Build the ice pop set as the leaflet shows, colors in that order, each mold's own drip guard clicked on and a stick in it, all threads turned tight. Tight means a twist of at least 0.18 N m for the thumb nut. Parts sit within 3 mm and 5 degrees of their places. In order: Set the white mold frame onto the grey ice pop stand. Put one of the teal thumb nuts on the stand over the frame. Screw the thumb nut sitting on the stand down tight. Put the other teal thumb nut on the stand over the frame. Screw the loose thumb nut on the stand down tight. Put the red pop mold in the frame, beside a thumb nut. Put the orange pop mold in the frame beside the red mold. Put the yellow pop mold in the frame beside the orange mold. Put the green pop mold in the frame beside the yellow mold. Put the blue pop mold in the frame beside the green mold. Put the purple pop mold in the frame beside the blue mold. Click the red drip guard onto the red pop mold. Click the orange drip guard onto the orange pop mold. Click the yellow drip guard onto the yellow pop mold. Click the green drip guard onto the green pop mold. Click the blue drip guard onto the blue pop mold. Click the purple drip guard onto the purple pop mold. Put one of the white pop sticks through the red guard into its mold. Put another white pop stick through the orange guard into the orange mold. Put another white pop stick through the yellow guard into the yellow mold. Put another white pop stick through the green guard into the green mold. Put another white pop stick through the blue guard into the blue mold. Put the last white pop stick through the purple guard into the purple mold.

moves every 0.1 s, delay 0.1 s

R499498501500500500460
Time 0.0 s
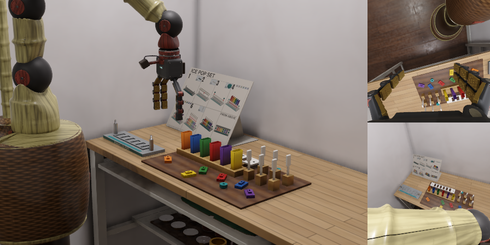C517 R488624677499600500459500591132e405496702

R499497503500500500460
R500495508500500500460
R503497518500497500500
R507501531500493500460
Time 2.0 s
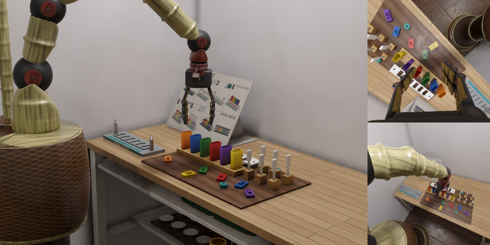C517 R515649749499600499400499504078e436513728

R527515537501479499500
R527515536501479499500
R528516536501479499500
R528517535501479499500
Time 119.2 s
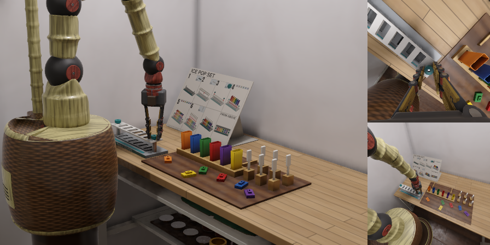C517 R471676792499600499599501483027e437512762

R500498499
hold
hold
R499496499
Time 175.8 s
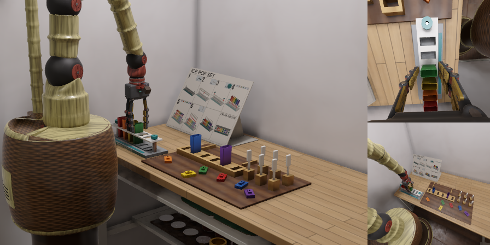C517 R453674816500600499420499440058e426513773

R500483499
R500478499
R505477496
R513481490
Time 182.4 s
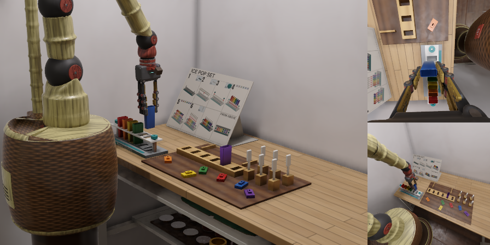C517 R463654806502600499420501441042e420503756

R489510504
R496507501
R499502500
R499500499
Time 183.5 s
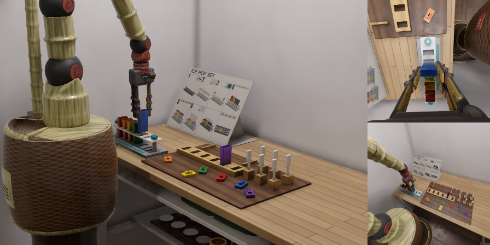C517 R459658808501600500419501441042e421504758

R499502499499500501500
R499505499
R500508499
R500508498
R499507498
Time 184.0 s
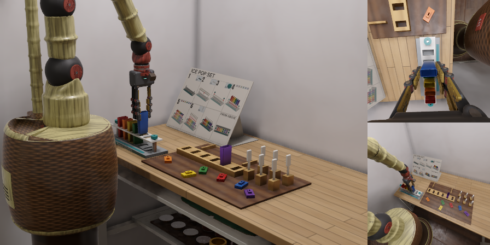C517 R459661808500600499419499441042e423506761

R499504498
R499501499
hold
hold
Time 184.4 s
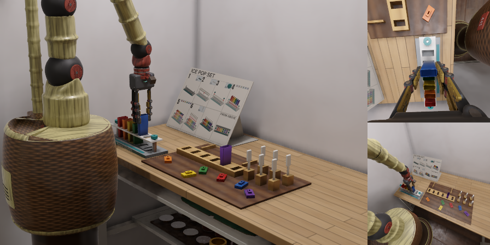C517 R459663808500600499419499441042e423506762

hold
R500503499
R500509498
R500516498
R500520499
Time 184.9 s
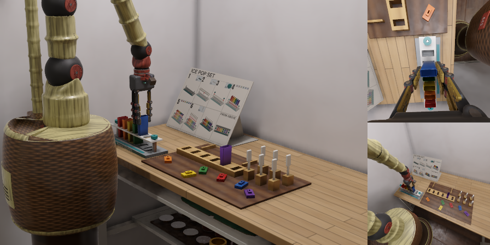C517 R459665808500600499419499441042e425508764

R499519499
R499514499
R499508498
R499505498
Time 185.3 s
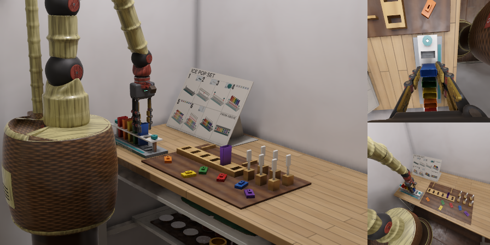C517 R459673808500600499419499441042e428512768

hold
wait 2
R500499499500500500516
hold
hold
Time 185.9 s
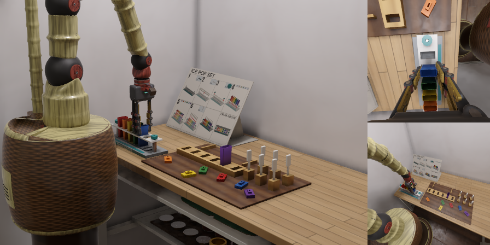C517 R459674808500600499419499441042e428512769

hold
hold
hold
hold
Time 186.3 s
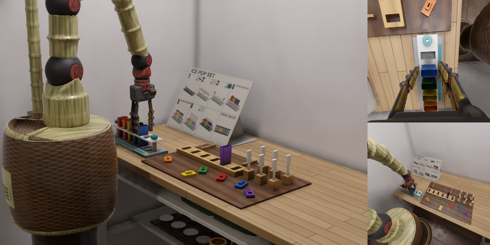C517 R459674808500600499419499441058e429513769

hold
R499496498
R499491498
R499484499
R500478499
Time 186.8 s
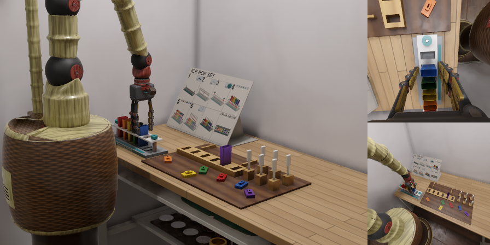C517 R459672808500600499419499441058e427511767

R504477496
R511481490
R521486483
R532490475
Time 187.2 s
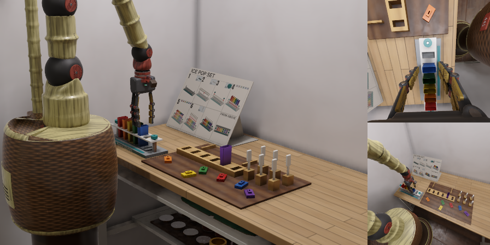C517 R461664806500600499419499441058e426507761

R540493469
R543496465500499500500
R545497463
R546497463
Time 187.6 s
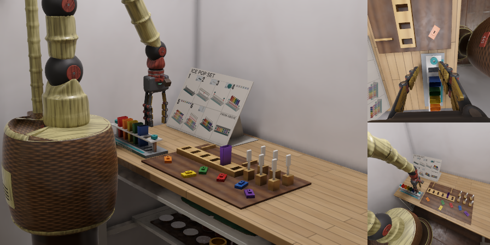C517 R477662794499600500420499440058e433507755

R546497464
R546498463
R546498463499499498500
R547498463
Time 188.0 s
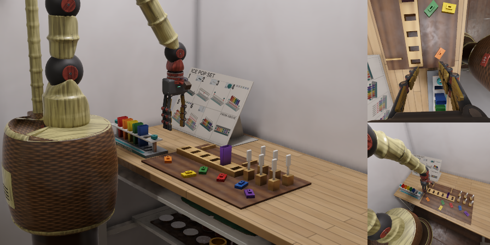C517 R496662779498600500420499440058e442509749

R546498463
R546498463
R546498464
R545498464
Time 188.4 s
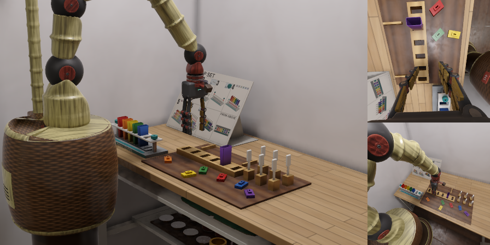C517 R515662765499600500421499439058e452512744

R543499466
R538501469
R532503475500499499500
R525504480
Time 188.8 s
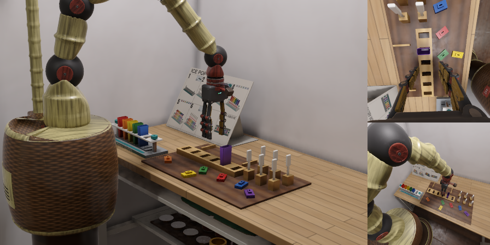C517 R531662752499600500421500439058e461517738

R517505486
R510504492499500499500
R504503497
hold
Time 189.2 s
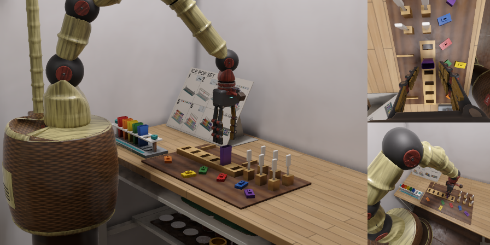C517 R538665747499600500421500438058e465520737

hold
R499499500
hold
hold
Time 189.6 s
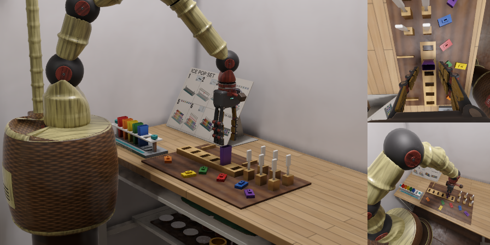C517 R538665747500600500421500438058e465520737

hold
hold
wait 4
R499501500
R498506500
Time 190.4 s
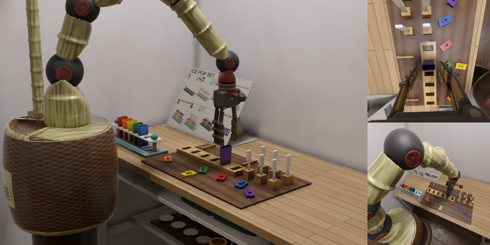C517 R538665747500600500421500438058e466520737

R498513501
R498518501
R498519501
R498516500
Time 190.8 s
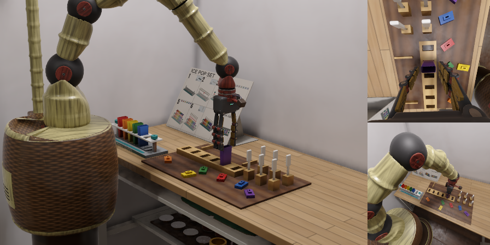C517 R538672747499600500421499438058e469524738

R499510500
R499505499
R499501500
hold
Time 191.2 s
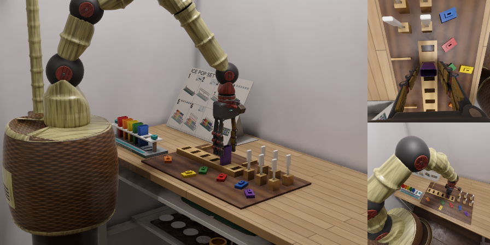C517 R538676747500600500421500438058e471526738

R499499500
R499499500500500499478
hold
R499498500500500500500
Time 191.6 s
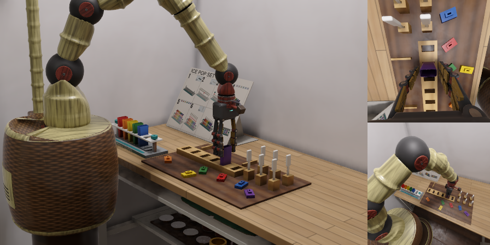C517 R538676747500600500421500438058e470526738

hold
hold
hold
hold
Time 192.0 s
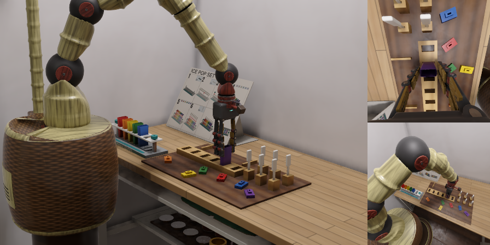C517 R538676747500600500421500438043e471526738

hold
hold
R499498500500500500493
R499497500
R499493500
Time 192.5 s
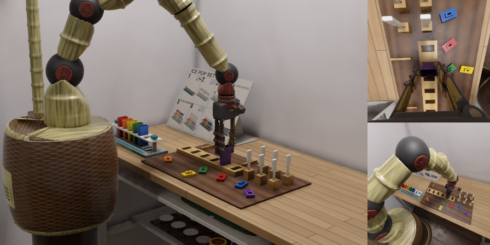C517 R538676747500600500421500438042e471526738

R498487500
R497477501
R493471504
R484470511
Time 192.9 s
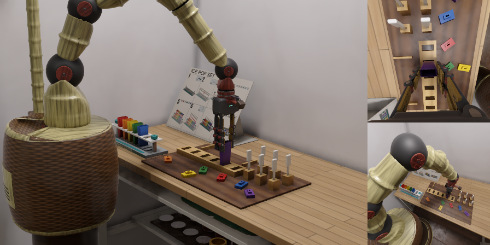C517 R537668748500600500421500439042e466521738

R472474519
R463480526
R459484530500501500500
R456489531
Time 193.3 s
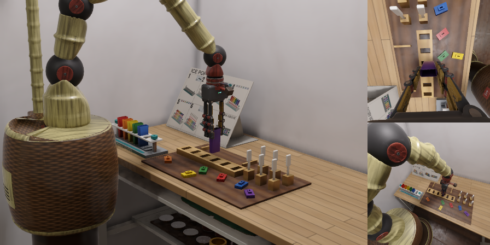C517 R524660757501600500421501439042e454513741

R454490532
R453492532
R453491533
R452492533
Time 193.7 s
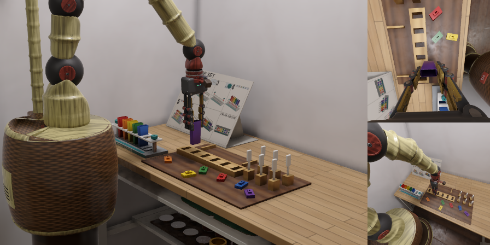C517 R506657771501600499421501439042e441507746

R452492533501501501500
R452492533
R453492533
R454493532
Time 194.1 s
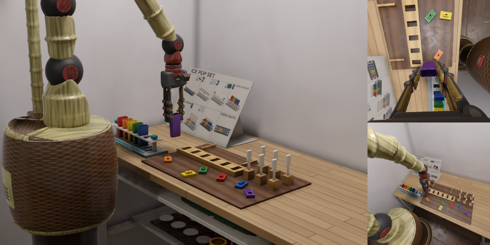C517 R487654784502600499420501440042e429503748

R455495531
R459498528
R464502525501501502500
R471507519
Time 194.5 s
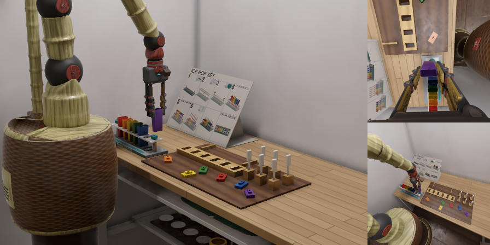C517 R470653796501600499420500440042e422502751

R479510513
R488509507
R495506503
R499503500500500500500
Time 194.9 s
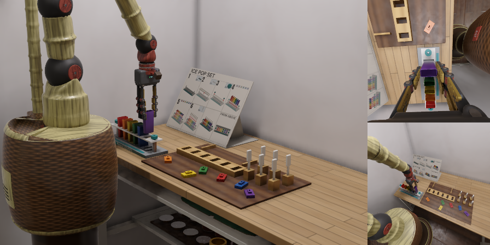C517 R465657801500600499419500441042e422503754

R499502498
hold
R499499499
hold
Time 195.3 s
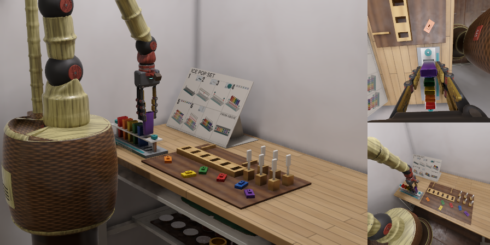C517 R464658801500600499419500441042e422504755

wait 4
R500498498
hold
hold
R499499498
hold
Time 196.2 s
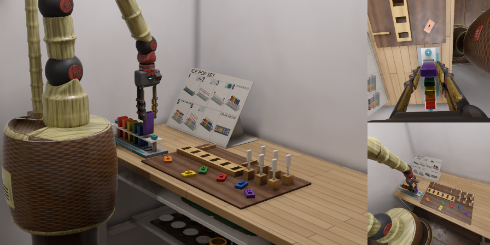C517 R465658800500600499419500441042e423504755

hold
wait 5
R499502499498500498500
R499506500497500497500
R499510501496500497500
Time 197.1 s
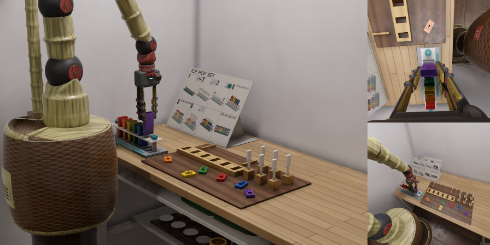C517 R464659800502600497420500441042e423504757

R500511500497500497500
R500509499
R500509498
hold
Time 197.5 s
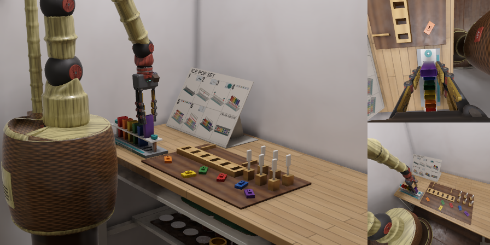C517 R464661801505600493419500441042e424506760

hold
R500506498
R500503498
R500502497
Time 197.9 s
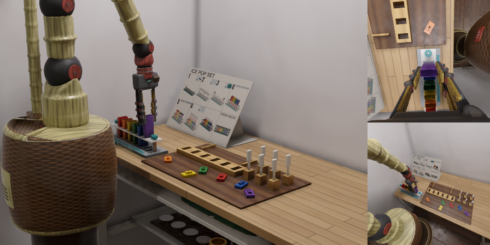C517 R464661801505600493419500441042e424506760

hold
hold
R500502498
hold
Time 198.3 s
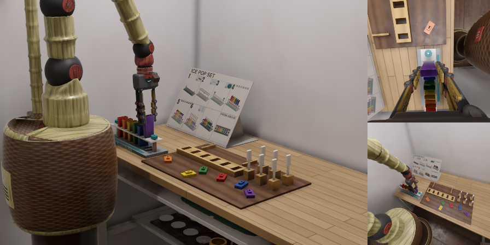C517 R464661801504600494419500441042e424506759

hold
R500501498
R500500498
R499500498
R499499498
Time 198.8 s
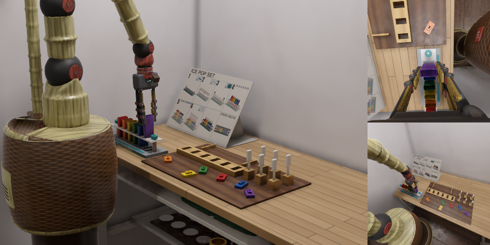C517 R464661801505600494419500441042e423506759

R499499498500500500504
hold
R500500498
hold
R499500498
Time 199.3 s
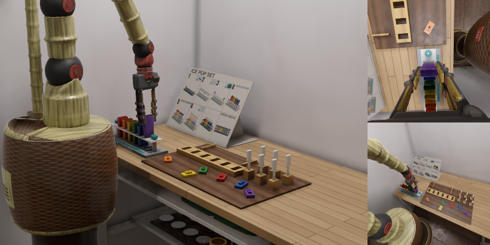C517 R464661801504600494419500441042e423506759

R498499498
R499500499
R500500500
hold
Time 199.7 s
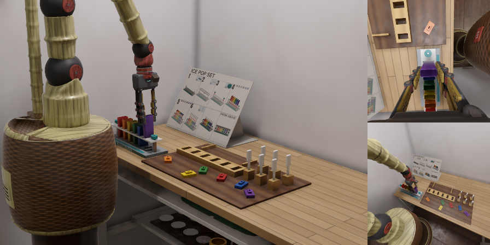C517 R464661801505600493419499441042e423506759

R501499500
R502499500
R502500499
R501499498
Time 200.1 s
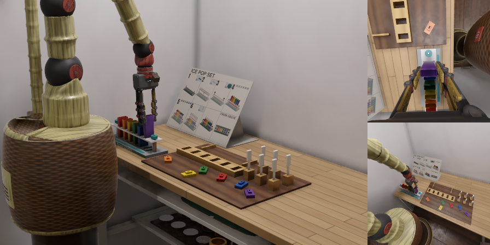C517 R465661801504600493419499441042e424506760

R500499497
R500499496
R499500496
R497500497
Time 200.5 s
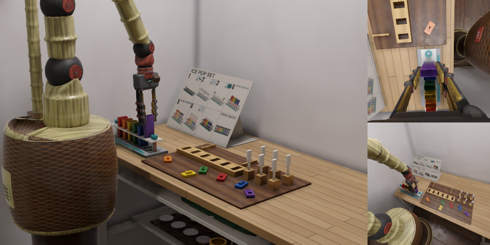C517 R465661801504600494419500441042e423506759

hold
R496499498
R496500499
R498500500
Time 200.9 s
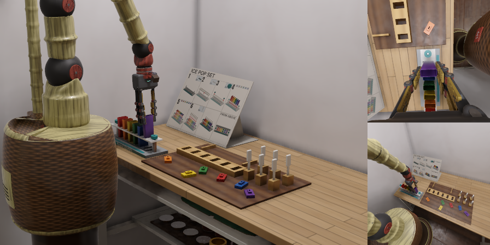C517 R464661801505600493419500441042e423505759

R499500501
R499499502
R500499502
R501500501
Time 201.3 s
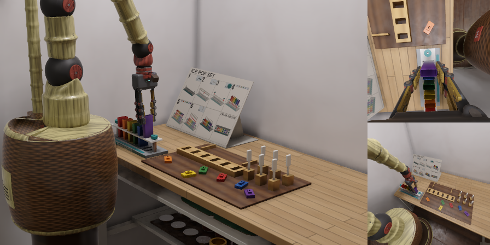C517 R464661801505600493419500441042e423506760

R500499499
R499499498
R499499498
R499500498500500499500
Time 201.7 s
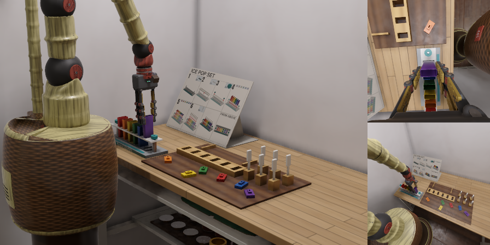C517 R464662801505600493419500441042e423506760

R499500499
R499500499500500499500
R500500499501500499500
R500500499501500499500
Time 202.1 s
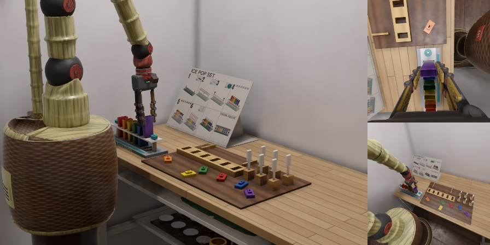C517 R464663802506600494419501441042e423506760

R500500498501500498500
R499500498
R499500499
R500500499500500499500
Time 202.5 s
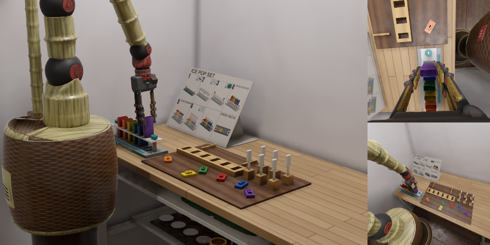C517 R464663801508600494419503441042e423506760

R500501499
R500500498500500499500
R500500499
R500500499501500498500
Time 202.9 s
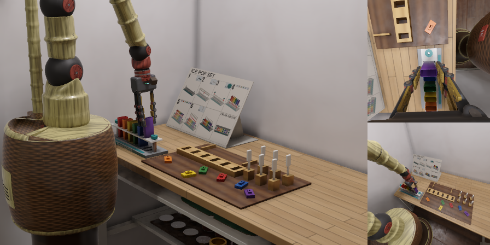C517 R464664801509599494420504441042e423507760

hold
R500499499
R500500499500499499500
hold
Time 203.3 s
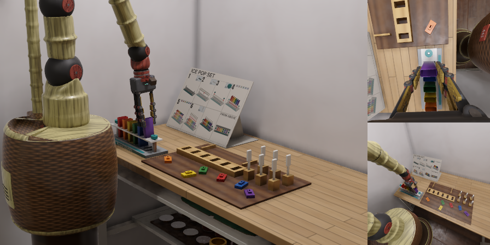C517 R464665801510599494420505440042e423507760

R500500499
R500500499501500499500
hold
R500500499
